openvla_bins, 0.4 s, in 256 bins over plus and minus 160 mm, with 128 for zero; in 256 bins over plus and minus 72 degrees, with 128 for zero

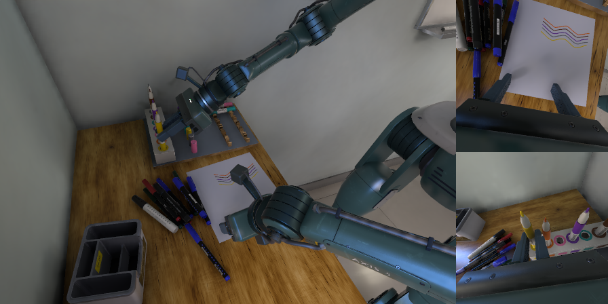R -161 -45 621, -81 57 16, -33 -66 67, 13. L 32 145 547, -25 29 92, 90 -28 33, 80. Base. Camera 501, 4 -71 -70

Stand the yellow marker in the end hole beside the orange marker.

128 133 133 128 128 128 0 128 128 128 128 128 128 185 128 128 128
